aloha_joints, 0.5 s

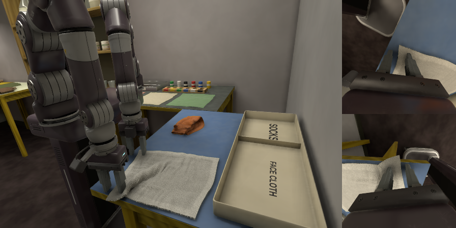R joints 14 19 33 127 0 1 -117, 293 -246 818, 0 0 -100, -97 -23 0, 36. L joints -53 24 33 109 0 15 -19, 249 -67 820, -1 1 -100, 95 30 0, 36. Torso joints 668. Base. Camera 657 -560 1188, -43 83 -35, 90 43 -9
[-0.933, 0.410, 0.575, 1.895, 0.007, 0.268, -0.338, 0.38, 0.240, 0.336, 0.570, 2.215, 0.008, 0.023, -2.047, 0.38, 0.668, 0.000, 0.000, 0.000]

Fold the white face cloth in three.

[-0.926, 0.438, 0.583, 1.877, -0.007, 0.250, -0.331, 0.21, 0.233, 0.369, 0.576, 2.183, 0.004, 0.019, -2.036, 0.23, 0.668, 0.000, 0.000, 0.000]
